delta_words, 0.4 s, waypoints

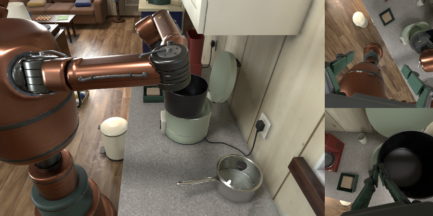R 71 525 933, 48 85 20, 41 -1 -91, 6. L -235 221 1012, 0 100 0, 74 0 -67, 138. Camera 847, 1 62 79, 100 -2 0

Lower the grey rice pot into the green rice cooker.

R right 13 away 36 ccw 9 close 6 L right 0
